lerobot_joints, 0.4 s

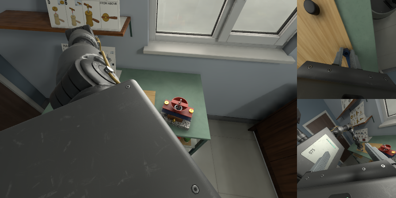R joints 49 37 -16 126 -63 42 -79, 362 -102 602, -37 93 -7, 88 32 -36, 110. L joints 37 79 -124 97 -3 -15 -154, 122 569 25, 0 -1 -100, -95 -33 0, 22. Torso joints 942. Head 60 54. Camera 87 63 829, 30 51 -81, 86 -51 0
{"right_j1.pos": 48.6, "right_j2.pos": 36.7, "right_j3.pos": -16.5, "right_j4.pos": 125.5, "right_j5.pos": -63.1, "right_j6.pos": 41.9, "right_j7.pos": -78.6, "right_grip.pos": 100, "left_j1.pos": 37.1, "left_j2.pos": 79.0, "left_j3.pos": -124.3, "left_j4.pos": 97.0, "left_j5.pos": -3.3, "left_j6.pos": -15.3, "left_j7.pos": -153.9, "left_grip.pos": 20, "t1.pos": 942.3, "pan.pos": 59.5, "tilt.pos": 53.9}

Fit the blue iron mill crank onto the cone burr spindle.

{"right_j1.pos": 48.5, "right_j2.pos": 36.8, "right_j3.pos": -16.4, "right_j4.pos": 125.5, "right_j5.pos": -63.1, "right_j6.pos": 42.0, "right_j7.pos": -78.7, "right_grip.pos": 100, "left_j1.pos": 39.8, "left_j2.pos": 82.2, "left_j3.pos": -122.4, "left_j4.pos": 103.2, "left_j5.pos": -7.5, "left_j6.pos": -20.7, "left_j7.pos": -150.4, "left_grip.pos": 9, "t1.pos": 942.3, "pan.pos": 59.5, "tilt.pos": 53.9}
